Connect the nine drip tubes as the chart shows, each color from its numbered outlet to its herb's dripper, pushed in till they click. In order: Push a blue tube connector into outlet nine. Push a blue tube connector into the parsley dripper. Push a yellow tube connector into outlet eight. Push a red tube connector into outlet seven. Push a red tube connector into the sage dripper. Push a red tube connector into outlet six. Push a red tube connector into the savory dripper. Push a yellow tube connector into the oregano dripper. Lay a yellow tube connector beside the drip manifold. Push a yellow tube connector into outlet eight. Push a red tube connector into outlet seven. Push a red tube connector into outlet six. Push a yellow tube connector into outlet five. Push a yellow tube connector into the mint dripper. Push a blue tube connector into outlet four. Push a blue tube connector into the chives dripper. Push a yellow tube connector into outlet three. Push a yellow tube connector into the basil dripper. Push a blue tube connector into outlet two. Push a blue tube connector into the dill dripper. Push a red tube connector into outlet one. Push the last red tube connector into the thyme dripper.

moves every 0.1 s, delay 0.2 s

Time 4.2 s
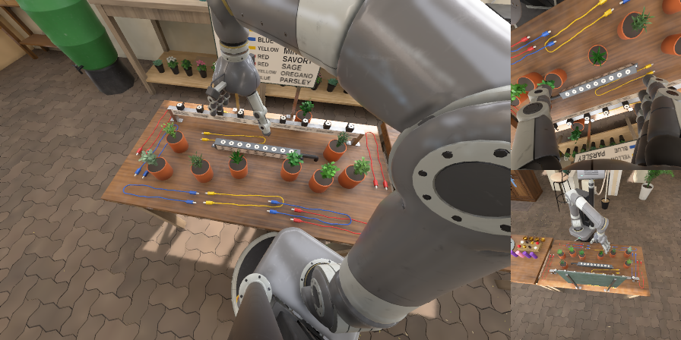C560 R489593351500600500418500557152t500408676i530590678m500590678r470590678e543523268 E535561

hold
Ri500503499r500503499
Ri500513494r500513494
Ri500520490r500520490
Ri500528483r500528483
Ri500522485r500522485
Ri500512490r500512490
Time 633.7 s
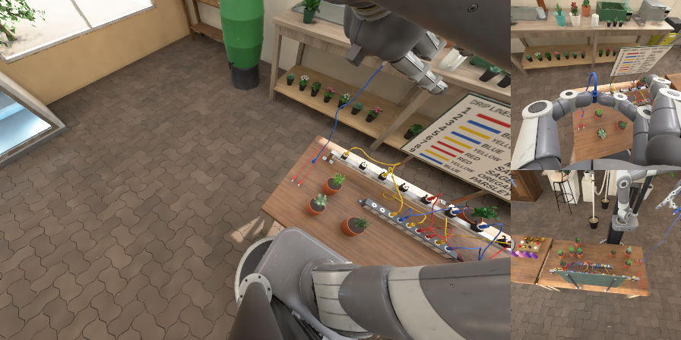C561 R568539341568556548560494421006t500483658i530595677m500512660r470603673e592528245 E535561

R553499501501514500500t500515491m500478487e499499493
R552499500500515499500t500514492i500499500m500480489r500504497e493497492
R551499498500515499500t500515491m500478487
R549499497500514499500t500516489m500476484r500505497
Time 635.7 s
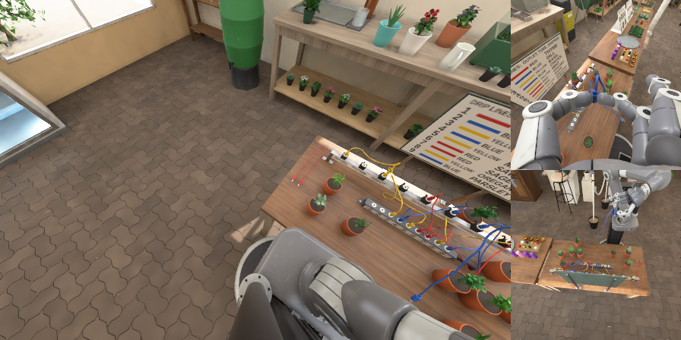C560 R636553283580555477475495403006t500483659i530595677m500512661r470608671e588533203 E535561

R509517463499505500500e501518471
R509517465500505500500e506521473
R509515470500504501500e509521478
R507510478e508516485
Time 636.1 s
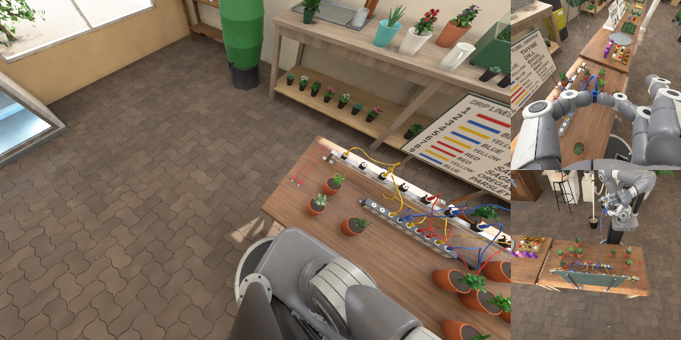C560 R640560266579555472470495405006t500483659i530595677m500512661r470608671e589541189 E535561

R504506488e505509492
Rm500477485e501502498
R500500500500501500500t500512492i500498500m500483490r500499501
Rt500509494i500497501m500488493r500498501
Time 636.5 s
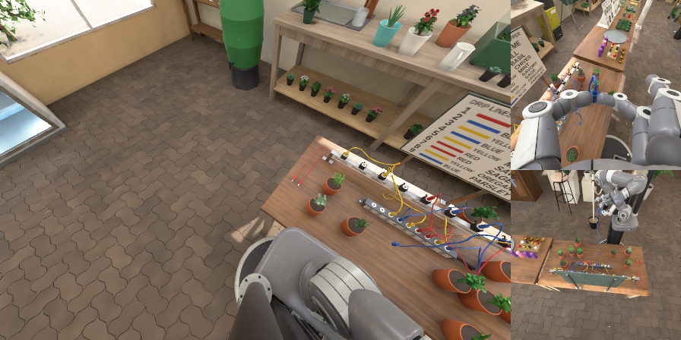C560 R643565256577556470467495406006t500483659i530595677m500512661r470608671e593549181 E535561

Rt500508494i500498500m500488494r500499500
Ri500501500
Rr500498501
Ri500502499r500495503
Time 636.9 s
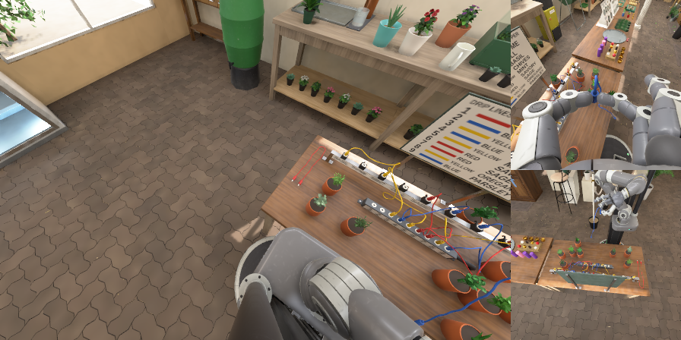C560 R643565256577556469466495406006t500483658i530592677m500512661r470605672e592548181 E535561

hold
hold
hold
hold
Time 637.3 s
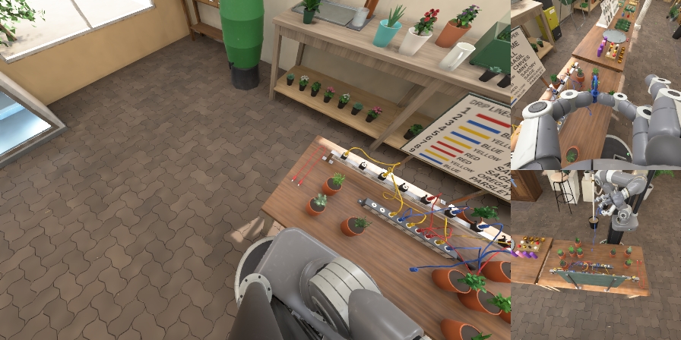C560 R643565256577556469466495406006t500483658i530594677m500512662r470602674e592548181 E535561

hold
hold
hold
hold
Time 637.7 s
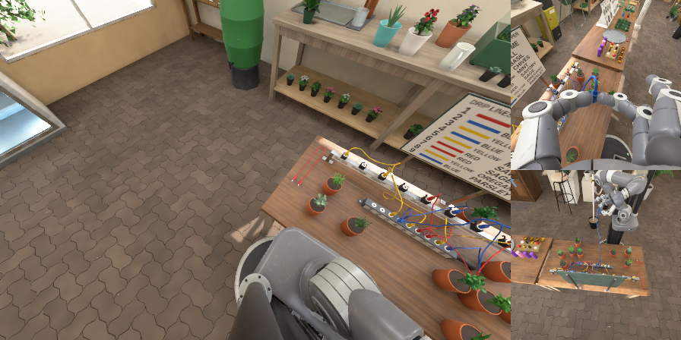C560 R643565256577556469466495406006t500483658i530594676m500512662r470601674e592548181 E535561

hold
hold
hold
hold
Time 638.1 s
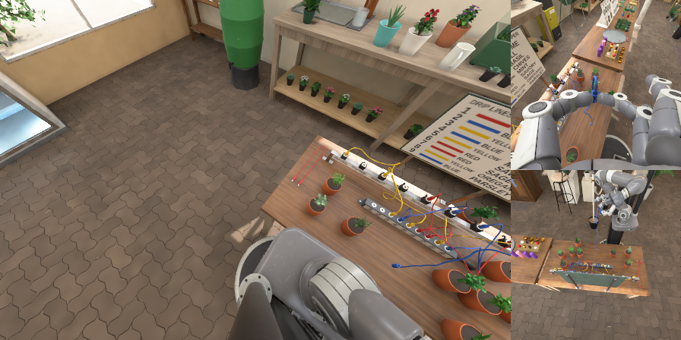C560 R643565256577556469466495406006t500483658i530594676m500512662r470601674e592548181 E535561

hold
hold
hold
hold
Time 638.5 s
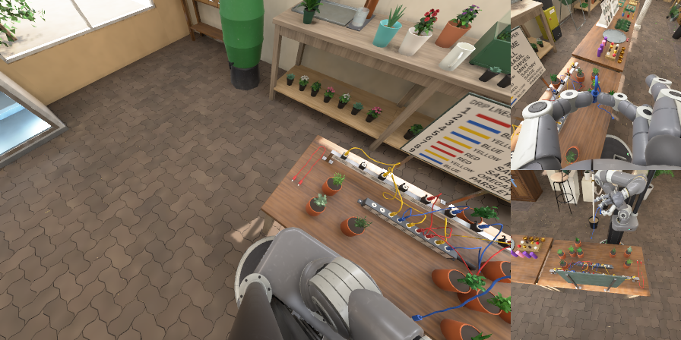C560 R643565256577556469466495406006t500483658i530594676m500512662r470601674e592548181 E535561

hold
hold
hold
hold
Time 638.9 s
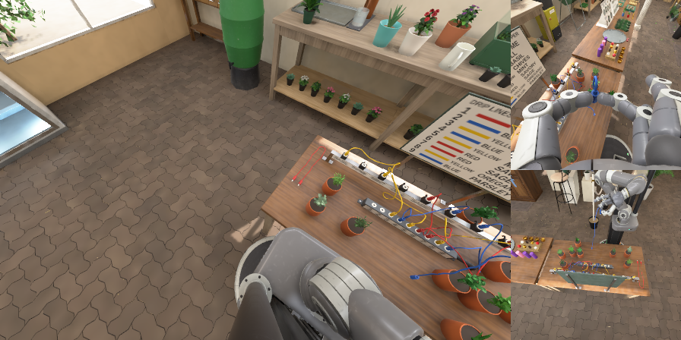C560 R643565256577556469466495406006t500483658i530594676m500512662r470601674e592548181 E535561

hold
hold
hold
hold
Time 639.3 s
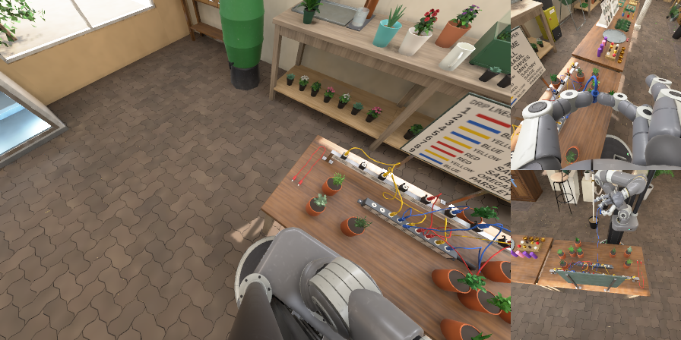C560 R643565256577556469466495406006t500483658i530594676m500512662r470601674e592548181 E535561

hold
hold
hold
hold
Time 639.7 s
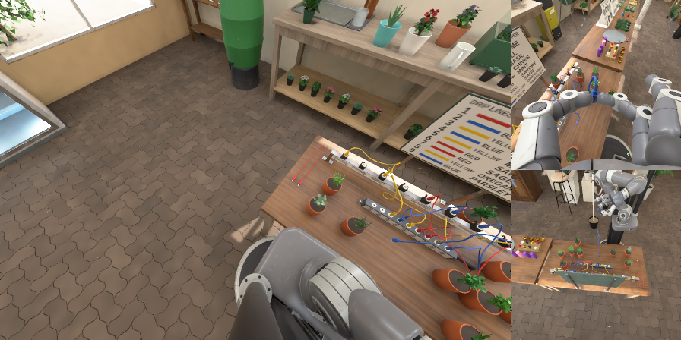C560 R643565256577556469466495406006t500483658i530594676m500512662r470601674e592548181 E535561

hold
Rt500508495m500487492
hold
hold
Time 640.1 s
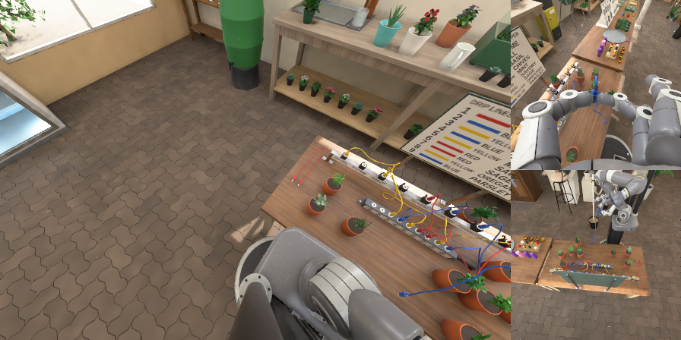C560 R643565256577556469466495406006t500483658i530594676m500512662r470601674e592548181 E535561

hold
hold
hold
hold
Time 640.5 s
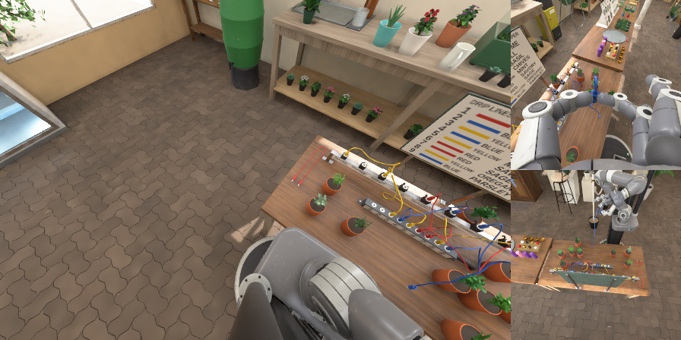C560 R643565256577556469466495406006t500483658i530594676m500512662r470601674e592548181 E535561

hold
hold
hold
hold
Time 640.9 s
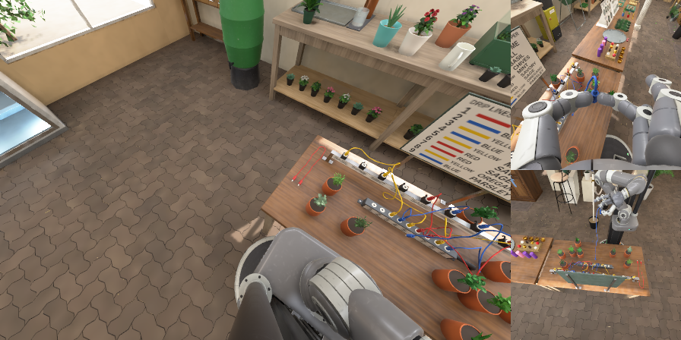C560 R643565256577556469466495406006t500483658i530594676m500512662r470601674e592548181 E535561

hold
hold
hold
hold
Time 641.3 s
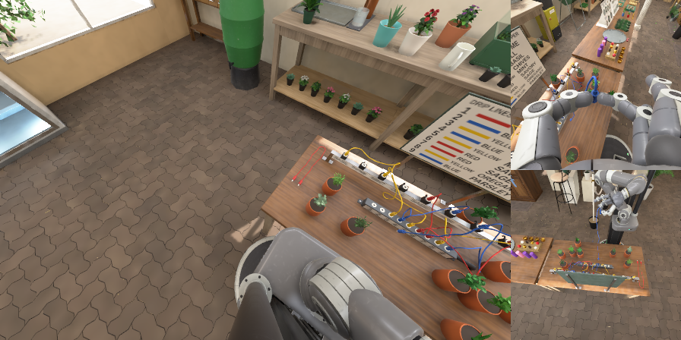C560 R643565256577556469466495406006t500483658i530594676m500512662r470601674e592548181 E535561

hold
hold
hold
hold
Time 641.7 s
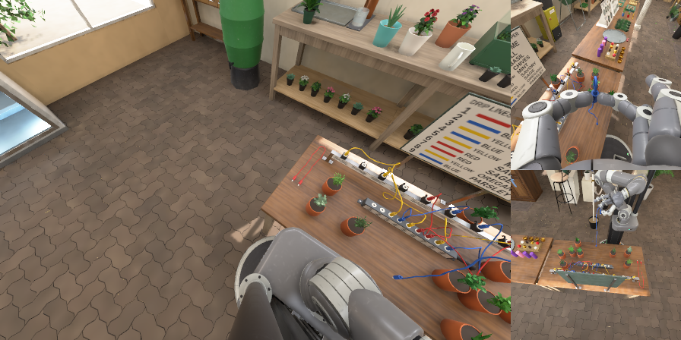C560 R643565256577556469466495406006t500483658i530594676m500512662r470601674e592548181 E535561

hold
hold
hold
hold
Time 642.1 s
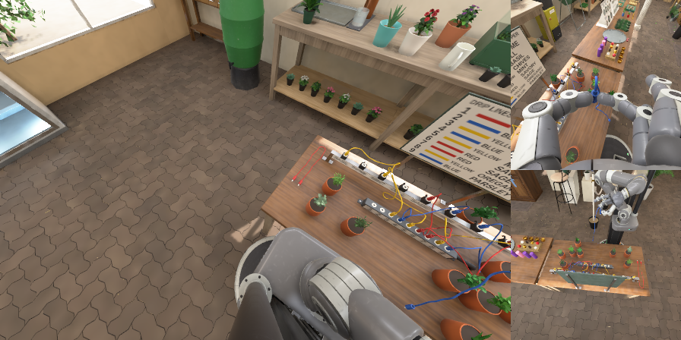C560 R643565256577556469466495406006t500483658i530594676m500512662r470601674e592548181 E535561

hold
hold
hold
hold
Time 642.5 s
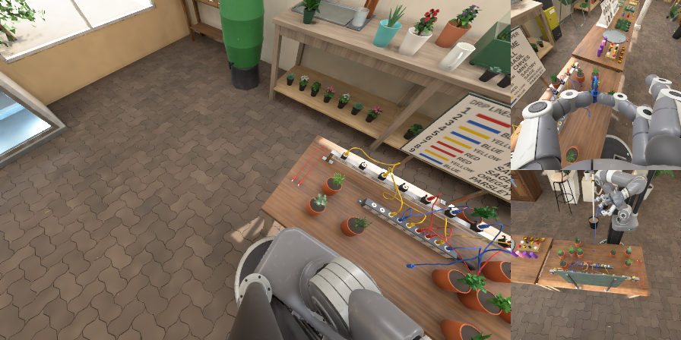C560 R643565256577556469466495406006t500483658i530594676m500512662r470601674e592548181 E535561

hold
hold
hold
hold
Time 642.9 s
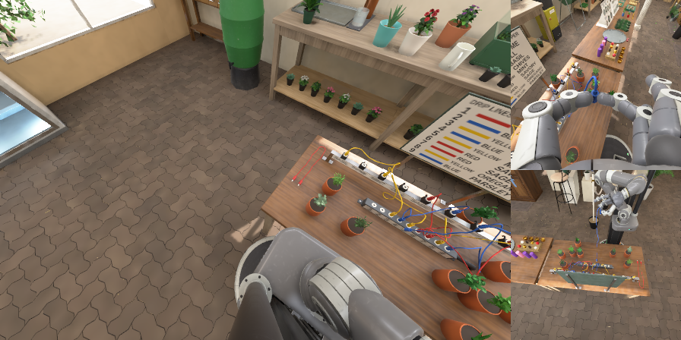C560 R643565256577556469466495406006t500483658i530594676m500512662r470601674e592548181 E535561

hold
hold
hold
hold
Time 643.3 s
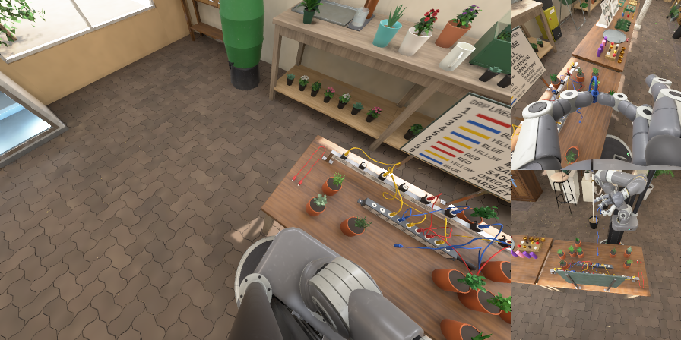C560 R643565256577556469466495406006t500483658i530594676m500512662r470601674e592548181 E535561

hold
hold
hold
Rt500507496
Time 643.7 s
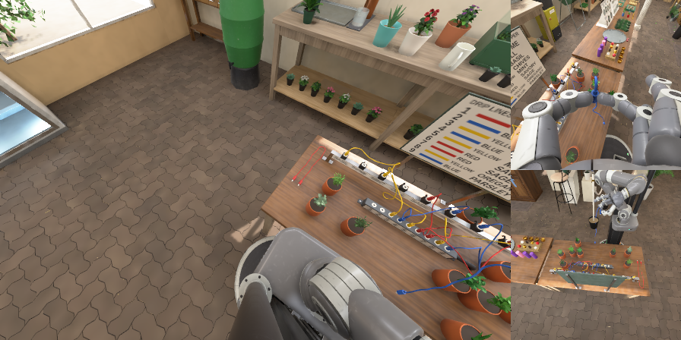C560 R643565256577556469466495406006t500483658i530594676m500512662r470601674e592548181 E535561

hold
hold
hold
hold
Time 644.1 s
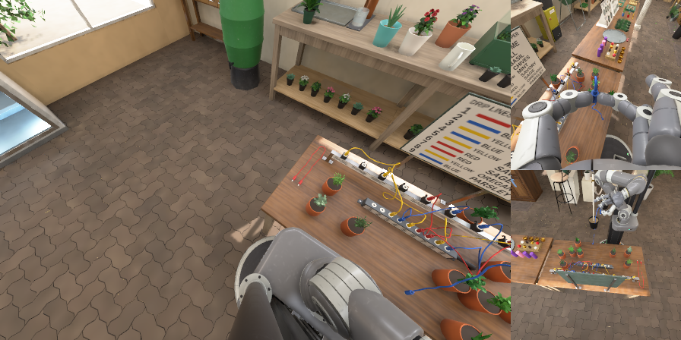C560 R643565256577556469466495406006t500483658i530594676m500512661r470601674e592548181 E535561

hold
hold
hold
hold
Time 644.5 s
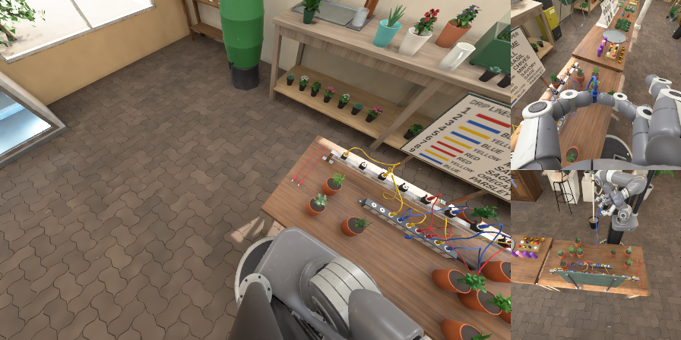C560 R643565256577556469466495406006t500483658i530594676m500512661r470601674e592548181 E535561

hold
hold
hold
hold
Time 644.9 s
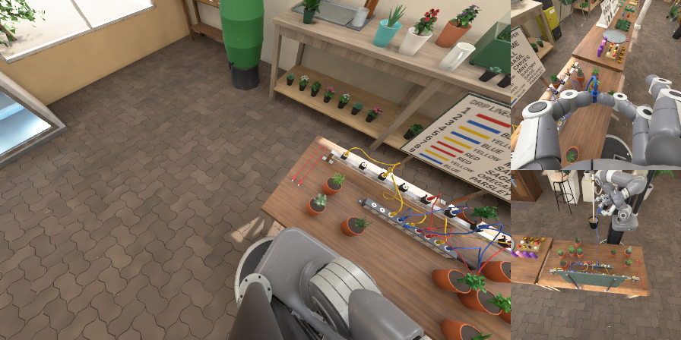C560 R643565256577556469466495406006t500483658i530594676m500512661r470601674e592548181 E535561

hold
hold
hold
hold
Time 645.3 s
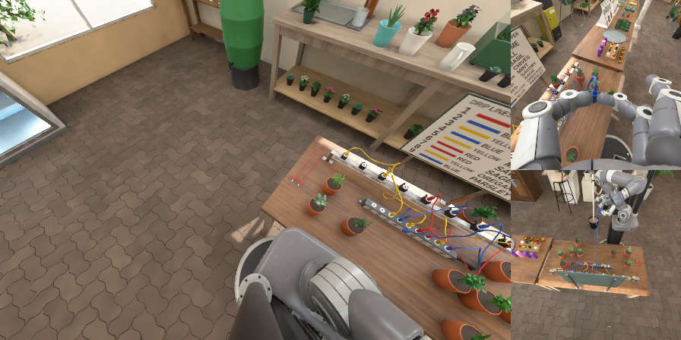C560 R643565256577556469466495406006t500483658i530594676m500512661r470601674e592548181 E535561

hold
hold
hold
hold
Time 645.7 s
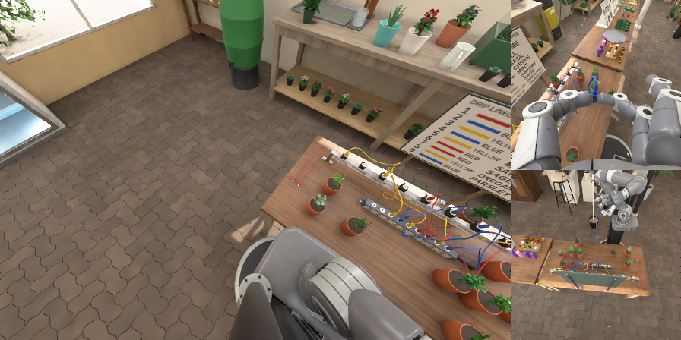C560 R643565256577556469466495406006t500483658i530594676m500512661r470601674e592548181 E535561

hold
hold
hold
hold
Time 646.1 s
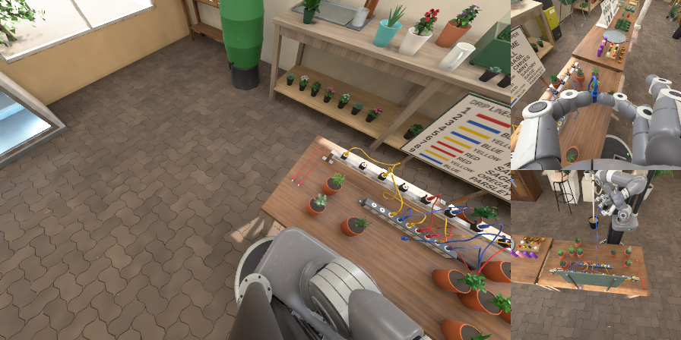C560 R643565256577556469466495406006t500483658i530594676m500512661r470601674e592548181 E535561

hold
hold
hold
hold
